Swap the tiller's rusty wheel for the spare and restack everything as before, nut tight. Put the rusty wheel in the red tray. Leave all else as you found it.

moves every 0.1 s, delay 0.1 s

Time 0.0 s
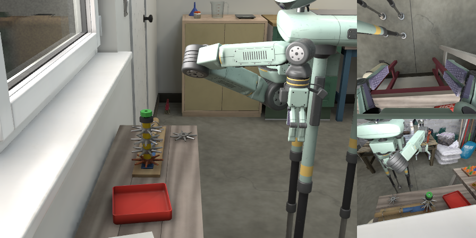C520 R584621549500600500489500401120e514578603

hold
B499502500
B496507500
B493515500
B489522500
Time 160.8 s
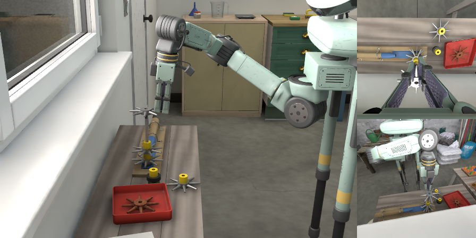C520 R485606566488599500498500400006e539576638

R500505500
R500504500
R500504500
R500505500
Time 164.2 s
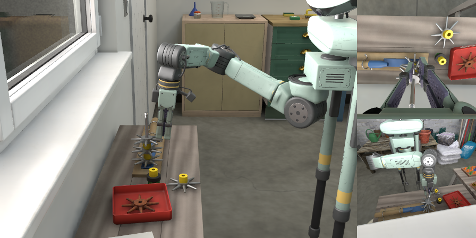C520 R487626563489599500499500400013e536585641

R523514462501496495500
R523518462500495495500
R520522465500496496500
R517525471500497496500
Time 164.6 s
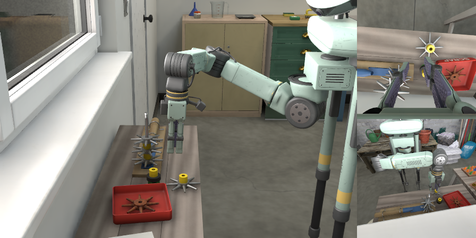C520 R495630550495600500504500400036e530586631

R512523481
R506520490500498499500
R502513496
R501508499499500499500
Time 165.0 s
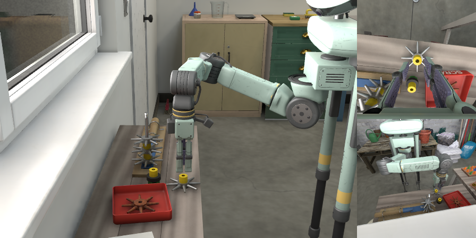C520 R502641539499600500509501400036e526590625

R500504500
R500502501
R500501500
hold
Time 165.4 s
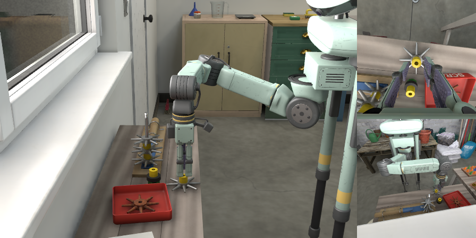C520 R502644538500600500509500400036e525591625

hold
hold
R500505500
R500510500
R500512500
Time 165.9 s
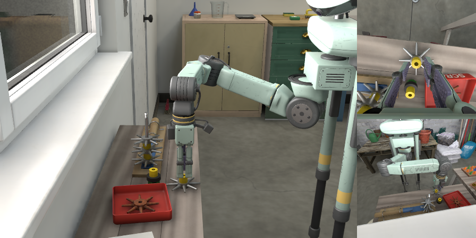C520 R502645538500600500509500400036e525592625

R500510500
R500508500
R500505500
hold
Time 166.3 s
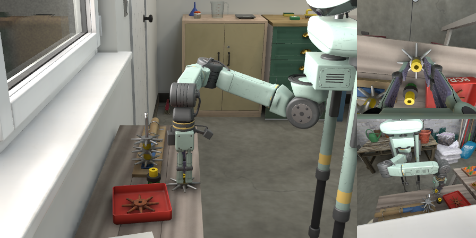C520 R502649538500600500509500400036e525594626

hold
hold
R500500500500500500481
hold
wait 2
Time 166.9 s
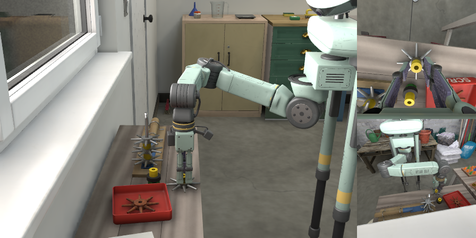C520 R502650538500600500509500400032e525594626

hold
hold
hold
hold
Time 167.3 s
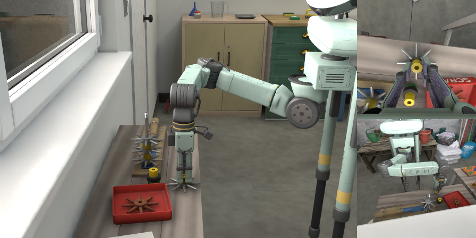C520 R502650538500600500509500400023e525594626

R500496500
R500489500
R498479502
R495470504
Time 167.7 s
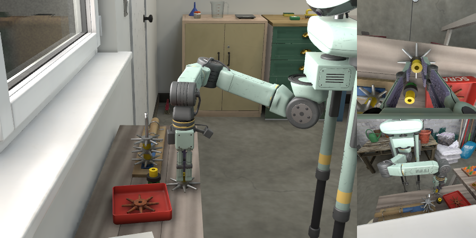C520 R502648538500600500509500400023e525593626

R491463509
R486458514
R481456519
R479458521
